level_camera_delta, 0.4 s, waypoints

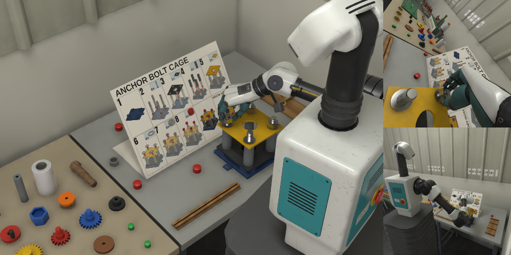R 90 1075 1273, -27 95 18, -96 -26 -11, 25, tips 12 24 126, 20 67 128, 0 63 134, -10 40 66, -21 39 60. Base. Camera 1237, -1 66 75, 100 2 0

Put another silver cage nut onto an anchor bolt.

R500502499500539500484t501511497i500499500m503488496r500500500l500500500 B500500500
